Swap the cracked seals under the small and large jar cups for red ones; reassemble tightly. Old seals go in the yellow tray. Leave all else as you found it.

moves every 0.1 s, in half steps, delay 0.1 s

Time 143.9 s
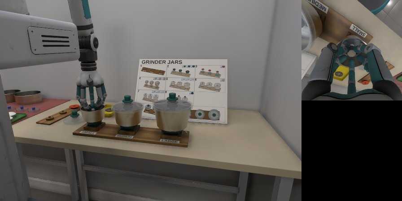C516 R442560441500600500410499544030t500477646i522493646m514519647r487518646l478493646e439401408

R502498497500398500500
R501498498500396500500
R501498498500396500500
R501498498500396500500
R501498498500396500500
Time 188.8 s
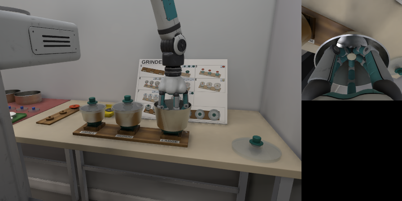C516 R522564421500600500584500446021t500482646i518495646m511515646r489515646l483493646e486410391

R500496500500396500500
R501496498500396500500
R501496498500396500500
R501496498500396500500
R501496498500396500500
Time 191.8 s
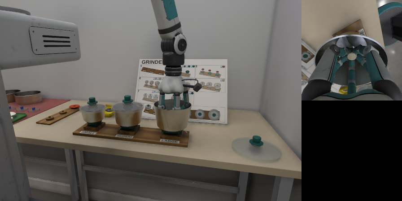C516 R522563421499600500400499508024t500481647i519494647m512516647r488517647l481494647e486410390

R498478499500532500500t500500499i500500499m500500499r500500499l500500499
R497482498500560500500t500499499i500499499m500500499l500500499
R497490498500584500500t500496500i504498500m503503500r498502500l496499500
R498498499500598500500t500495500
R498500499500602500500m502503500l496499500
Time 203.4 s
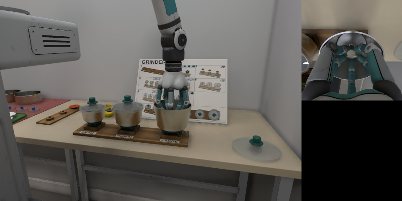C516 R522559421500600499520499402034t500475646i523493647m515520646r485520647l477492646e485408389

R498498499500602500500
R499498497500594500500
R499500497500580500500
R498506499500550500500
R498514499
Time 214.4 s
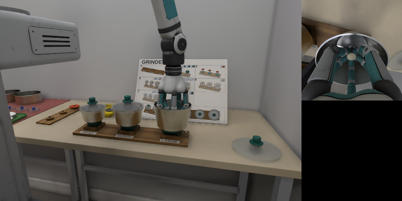C516 R522563421499600500574501432021t500481646i517495646m511515646r488515646l482494646e486410390

R500496500500396500500
R501496498500396500500
R501496498501396498500
R501496498501396498500
R501496498500396500500
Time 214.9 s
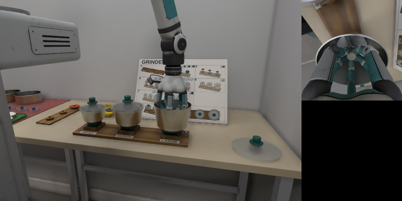C516 R522563421500600500597500523021t500481646i517494646m511515646r488515646l482494646e486410390

R501496498500396500500
R501496498500396500500
R501496498500396500500t500519488m482479482r519478481
R501496498500396500500
R501496498500396500500
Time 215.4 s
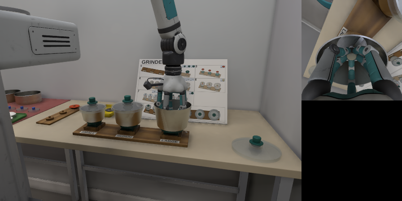C516 R522563421500600499534501594021t500481646i517495646m511515646r489515646l482494646e486410390

R500496500500396500500
R500496500500396500500
R501496498500396500500
R501496498500396500500
R500496500500396500500
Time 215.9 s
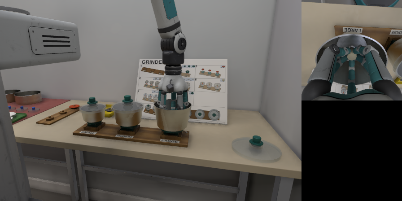C516 R522562421500600499441501581021t500482645i517495646m511515646r489515646l482495646e486410390

R500496500500396500500
R499494497501402498500
R499494497503414499500
R499494497500438500500
R498496499500470500500
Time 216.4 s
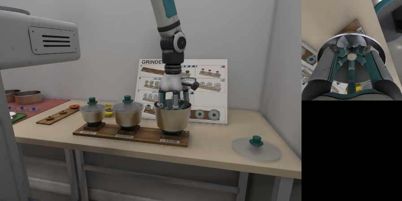C516 R522561421500600500401500512021t500482645i517495646m511515646r489515646l482495646e485409390

R498498499m481479482l528507480
hold
R498498499500500500500
R498490499
R499472497
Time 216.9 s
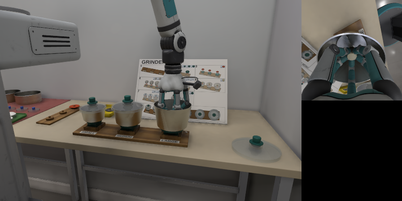C516 R522561421500600500400500508021t500482645i517495646m511515646r489515646l482494646e485408390

R499446497500502500500
R499420497500504500500
R507406492500506500500
R520406481500508500500
R539430467500514500500
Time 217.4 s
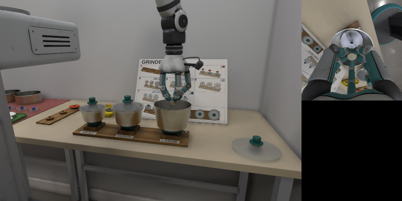C516 R525540420501600500401501512021t500482645i517495646m511515646r489515646l482494646e477396381

R559472448499524502500
R571510439499528502500
R575536437500528500500
R568554440500526500500
R561570445498526499500
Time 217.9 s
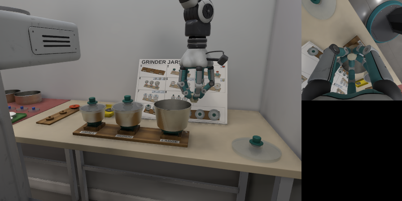C516 R543544405499600500407499536021t500482645i517495646m511515646r489515646l482494646e488401375

R551582455499522497500i474509481m481480482r519479481
R537592466501514498500
R524598477501506498500
R512598486499504497500
R503584495
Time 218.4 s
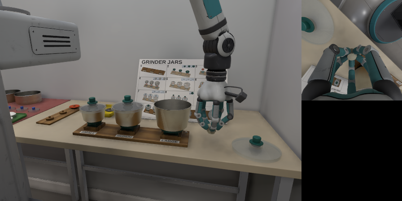C516 R553569397500600500412500547021t500482645i517495646m511515646r489515646l482494646e503420375

R499560497501502498500
R498536499
R497520498
R498512499
R498504499
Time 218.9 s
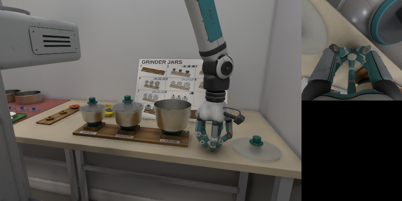C516 R553580396500600500412500548021t500482645i517495646m511515646r489515646l482494646e507429376

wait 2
Rt500515491i478507486m484483487r516483486l523507485
Rt500506497i491503495m494493496r507493496l509503495
R498498499t500499500i501500500m500500501r500500501l500500501
Rm500501500r500501500l500499500
Rm500500499r500500499l500500499
Rt500500499i500500499m500501499r500500499l500500499
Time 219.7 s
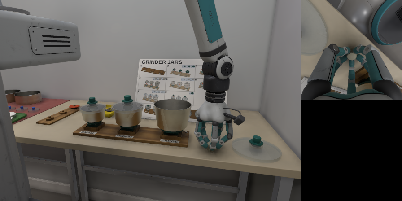C516 R553580396500600500412500548026t500480646i519494646m512517646r487517647l480494646e507429376

Rt500498499i502499499m501502499r499502499l498499499
Rt500495500i505498500m503505500r497505500l495498500
Rt500493501i506498500m504505500r497506500l494498500
Rt500496501i504498501m503503500r498504500l496499501
hold
R497496498m500500501r500500501
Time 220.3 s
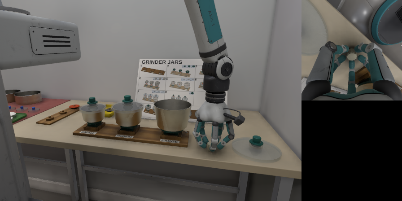C516 R553580396500600500412500548038t500473646i525492646m516521646r484522646l475492646e507429376

R497494498r500499500
hold
hold
hold
R498480499t500496500i504499500m502503499r498503500l497499500
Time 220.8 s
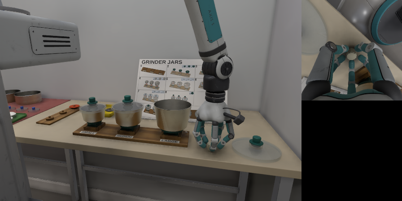C516 R553580396500600500412500548037t500473646i525492646m516521647r484521646l475492647e507428376

R498456499t500493500i507498500m504506499r496506500l493498500
R498428499t500490500i510497500m506508500r494509500l490497500
R497408498t500489500i511496500m507510500r493510500l489496500
R498398499t500489500i511496500m507510500r493510500l489496500
R493400501t500489500i511496500m507510500r493510500l489496500
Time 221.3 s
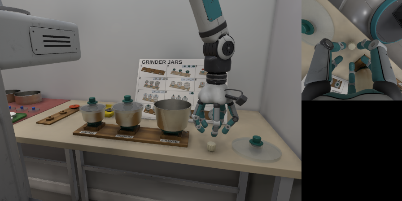C516 R553560396501600500412501548063t500460646i537488646m523532646r477532646l463488647e499413373

R477412503t500489500i512496500m507510500r493510500l488496500
R458426509t500489500i512496500m507510500r493510500l488496500
R436450517t500489500i512496500m507510500r493510500l488496500
R417472525t500488500i511497500m507510500r493510500l489496500
R413484540t500488500i511497500m507510500r493510500l489496500
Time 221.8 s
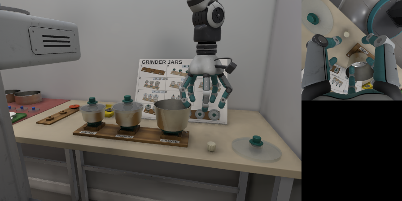C516 R540544400501600500412501548098t500443646i554482647m533546647r467546646l446482647e486398372

R418486560t500488500i511497500m507510500r493510500l489496500
R434488576t500489500i512496500m507510500r493509500l488496500
R452488581t500489500i512496500m507509500r493509500l488497500
R467492566t500489500i512496500m507509500r493509500l489497500
R480494544t500489500i511496500m507509500r493510500l489497500
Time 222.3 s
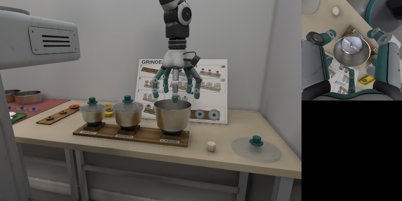C516 R524541419501600500412501548133t500425647i571477647m544560647r456560647l429477647e477395381

R491496520t500492500m505507500
Rr497504500
hold
Ri501500500
R498502499
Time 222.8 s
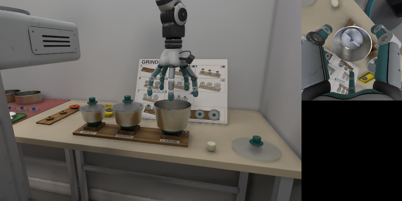C516 R522540421500600500412500548150t500417647i579474647m549567647r451567647l421475647e476396382

R498516499
R497534496
R497546496
R499550497
R499542497
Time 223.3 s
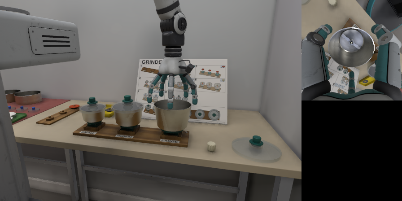C516 R522550421500600500412500548150t500417647i579474647m549567647r451567647l421475647e481401386

R499528497
R499512497
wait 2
Rt500502500i499500500m499499500r501499500l501500500
R498498499t500506500i496501500m497496500r503496500l504501500
Rt500505500
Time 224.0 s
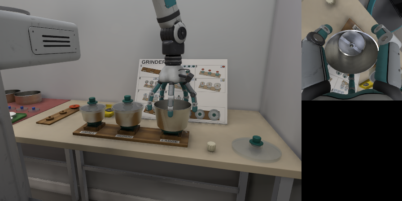C516 R522554421500600500412500548148t500418647i579474647m548567647r452567647l422475647e482404387

Rt500504500i496501500m498496500r502496500l503501500
Ri496501500m498497500r502496500l503501500
Rt500501500i496501500m497497500r503496500l503501500
Rt500502500i496501500m497497500l503501500
Rt500503500i496502500m497497500r500501500l503501500
Rt500503500i496502500m498496500l499500500
Rt500498500i496502500m501500500
Rt500505501i493502501m495493501r506492501l508502501
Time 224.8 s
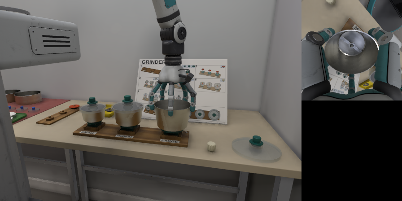C516 R522554421500600500412500548133t500425647i569477647m543559647r456560647l428477647e482404387

Rt500512501i484505501m489485501r512484501l518506501
Rt500518501i476508500m484478500r516477500l526508500
Ri476508500m485479500
Ri476508500l524508501
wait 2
R498486499
R498472499
R498460499
R499452497
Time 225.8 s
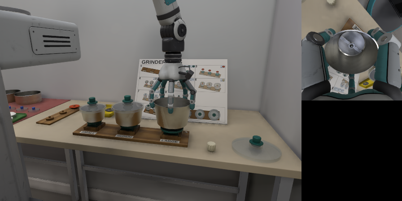C516 R522550421500600500412500548130t500426647i568478647m542558647r457560647l429477647e480401386

R501448498
R504448500
R519456504
R533466507
R545484509
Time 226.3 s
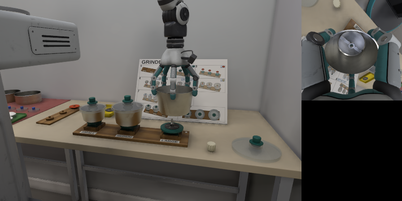C516 R526539422500600500412500547130t500426647i568478647m542558647r457560647l429477647e477396382

R551502511
R566516514
R578520516
R587524517
R588524520
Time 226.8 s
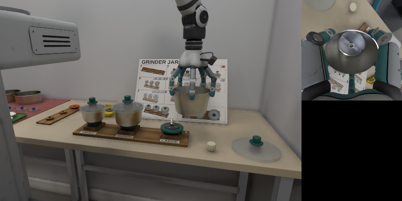C516 R545543427500600500412500547130t500426647i568478647m542559647r457560647l429477647e488408385

R581524518i476508500m486479500r516479501
R574524516
R562534512
R550544510
R533552507
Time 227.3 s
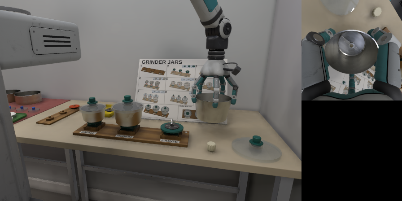C516 R565554431500600500412500548130t500426647i568478647m542558647r457560647l430477647e499426388

R519554504
R508544502
R500530500
R498518499
R497512498
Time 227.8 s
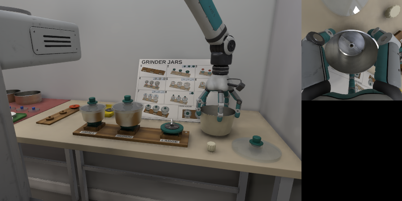C516 R568566432500600500412500548130t500426647i568478647m542558647r457560647l430477647e503436390

R498504499
hold
hold
Ri477509500r515479500l524507501
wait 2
R497498498t500508501i488505501m493489501r508489501l512504501
Rt500501500i500499500m500499500r501500500l500501500
R497496498t500499500m500501500r500501500l499500500
Ri501500500m500501500
Rt500499500m500500501r500500501l500499500
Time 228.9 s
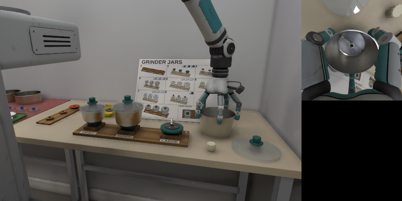C516 R568567432500600500412500548135t500424647i570477647m544561647r456562647l427477647e503437390

Ri501500500m501500500r499500500l499499500
Rt500495500i505498500m503504500r497503500l496498500
Rt500491500i510497500m505507500r495506500l491497500
R498498499t500493500i508497500m504506500l493498500
Rt500497500i504499500r498503500l497499500
Rt500501500l501500500
hold
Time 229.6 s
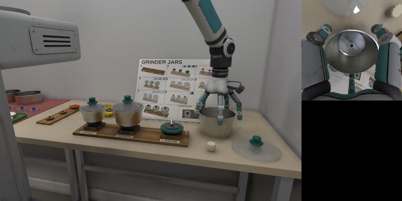C516 R568567432500600500412500548150t500417647i579474647m549567647r451568647l421474647e503437390

hold
R498494499
R498486499
R497476498
R497468498
R498464499
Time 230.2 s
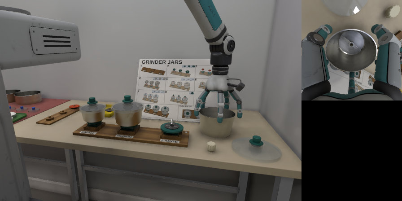C516 R568563432500600500412500548150t500417647i579474647m549567647r451568647l421474647e502434390

R498472499
hold
hold
hold
R497482498t500504500i497501500m498498500r501498500l503501500
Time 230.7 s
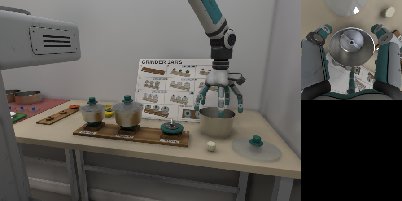C516 R568559432500600500412500548150t500417647i579474647m549567647r451568647l421474647e501432389

R492466498500502500500t500507500i494502500m496495500r503495500l506502500
R480458495t500510500i491503500m495492500r505493500l509503500
R462460490500502500500t500509500i490503500m494491500r506491500l510503500
R446476486t500507500i490503500m494491500r506492500l510503500
R432496482500502500500t500505500i489503500m493491500r506491500l510503500
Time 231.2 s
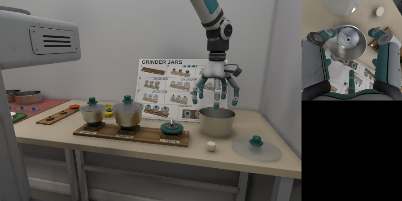C516 R561551431501600500413500549126t500429647i567478647m541557647r458558647l433478647e497421388

R418510479t500505500i489503500m493491500r506491500l510504500
R409514478500504500500t500506500i489504500m493491500r506491500l510504500
R404516478t500507500i489504500m493491500r507491500l511504500
R405516477499504502500t500508500i489504500m493491500r507491500l511503500
R409514478t500508500i489504500m493491500r507491500l511503500
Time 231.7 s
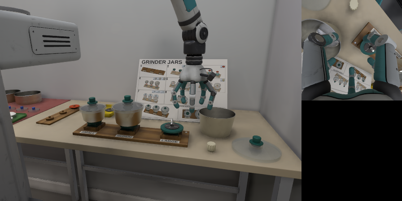C516 R537555425501600500414500552098t500438647i552483647m531544647r467545647l448483647e489410388

R418512479500502500500t500508500i489504500m493490500r507491500l511503500
R438510484t500509500i495502500m497495500r507491500l510503500
R460506489t500510500i495501500m497495500r503495500l505502500
R481502494t500511500i496501500r503496500l504502500
Rt500504500i498500499m499498499r501498499l502501499
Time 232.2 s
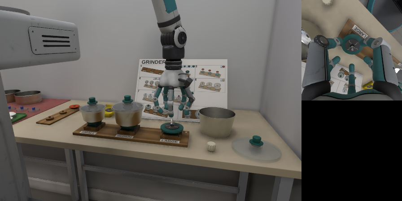C516 R522558421501600500415501552073t500453647i541487647m525535647r475535647l459487647e484406389

R498498499t500504499i491503498m495493498r505493498l509503498
Rt500501500i499500500m499499500r501499500l501500500
R498500499t500505500i498501500m499499500r501499500l501500500
R500514500i500500501m500500501l499500501
R500528500t500505500
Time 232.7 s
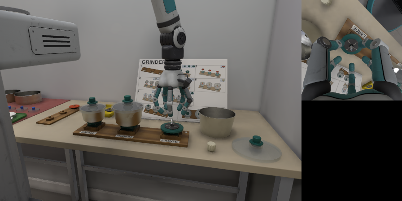C516 R522559421501600500415500552064t500458646i537488646m523532646r477532646l463488646e484407389

R498538499t500502499i496501499m497496499r503496499l505501499
R498542499t500507498i488504497m493490497r507490497l512503497
R498538499t500501500i499500500m499499500r500499500l501500500
R500530500i503499501m502503501r498503501l496499501
R499520497
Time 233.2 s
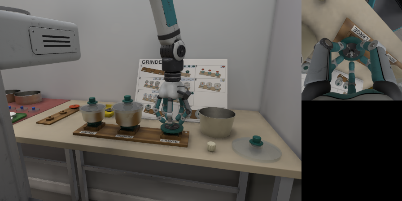C516 R522570422500600500415500552055t500463646i533489646m520528646r479528646l467489646e488415393

R497514496
R499506497
hold
hold
R498500499
R498502499m501501500
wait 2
Rt500503500i497501500m498498500r502497500l503501500
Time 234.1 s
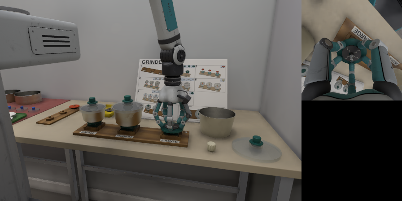C516 R522572421500600500415500552060t500462646i536488646m522531646r478531646l464488647e489417393

Rt500504500i495502500m497497500r503496500l505502500
Rt500504500
Rt500504500i495502500m497496500r503496500l505502500
Rt500504500i495502500m498496500r503496500l505501500
Rt500504500m498496500r503496500l505501500
Rt500504500i495502500m497496500r503496500l505501500
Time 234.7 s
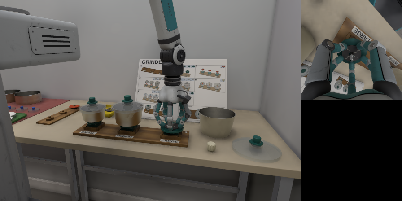C516 R522572421500600500415500552048t500468646i532490647m519526646r481526647l470490647e489417394

Rt500502500i495502500m500501500r503496500l501500500
Ri497501499m498498499r501498499l503501499
Rt500504498i493502497m496494497r504494497l508503497
Rt500505498i492502496m495493497r505493496l509503496
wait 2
R499502497
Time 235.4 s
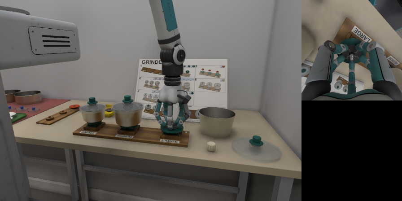C516 R522572422501600500415501552039t500473645i528491646m517523645r484522645l473491646e489417393

hold
R499500497
R499496497
R499492497
R499486497
R498482499
R498480499
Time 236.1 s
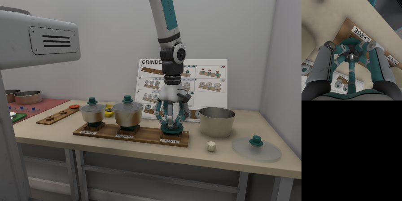C516 R522570421500600500415500552039t500473645i528491646m516523645r484522645l473491646e488415393

R499478497
R499474497
R498462499500502500500
R497450501500504500500
R495430504500506500500
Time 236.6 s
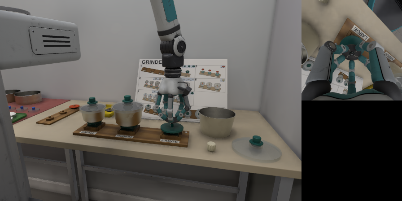C516 R522562421501600500415500553039t500473645i528490646m516523645r484522645l473491646e485408390

R491416508500508500500
R480414523500508500500
R466426540499510502500
R453450559499516502500
R445476570500518500500
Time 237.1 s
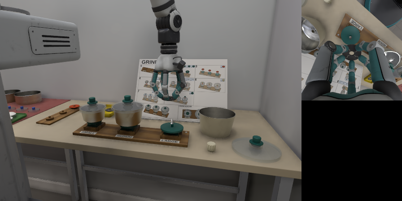C516 R517542428500600500420501560039t500473645i528490646m516522645r484522645l473491646e473396387

R442500575500516500500
R441514577500516500500
R437522575502516501500
R434522573502514501500
R431524569502514501500
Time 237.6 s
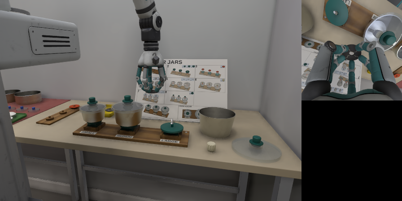C516 R500544449501600499431501572039t500473645i528490646m516522645r484522645l473491646e465401399

R429524568502516501500
R426524566502516501500
R423524563500514500500
R423524560500514500500
R419524558502514501500
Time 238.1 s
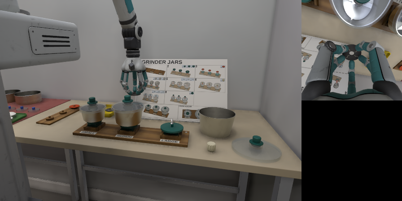C516 R479551468501600499442501581039t500473645i528490646m516522645r484522645l473491646e455409411

R417524554502514501500
R416522551502514501500
R417522550502514501500
R418522548502514501500
R424520542502514501500
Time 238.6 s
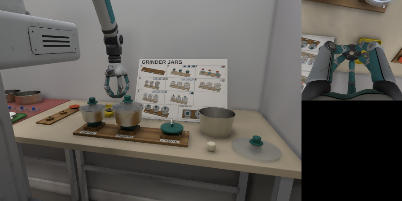C516 R456558483501600499453501588039t500473645i528490646m516522645r484522645l473491646e443417420

R435518537502512501500
R455512527502508501500
R472506517500504500500
R487502507
hold
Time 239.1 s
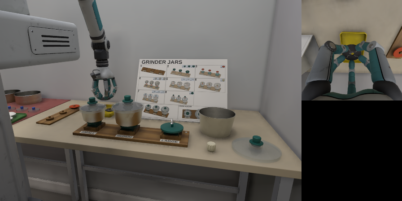C516 R442562491501600499461501592039t500473645i528490646m516522645r484522645l473491646e437423423

R501498498502500501500
hold
R502500497
R502514497501500503500
R502532497
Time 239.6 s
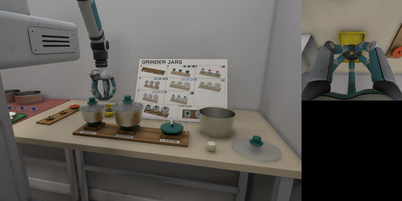C516 R442563491500600500461500592039t500473645i528490646m516522645r484522645l473491646e437424424

R504548497502500501500
R503556499502498501500
R502554497
R502548497
R502534497
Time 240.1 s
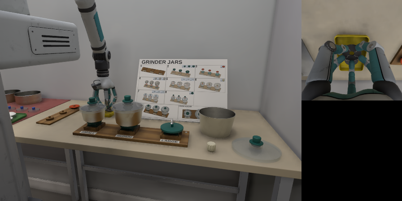C516 R442577491499600500460500592039t500473645i528490646m516522645r484522645l473491646e438434428

R501520498
R501508498
hold
hold
hold
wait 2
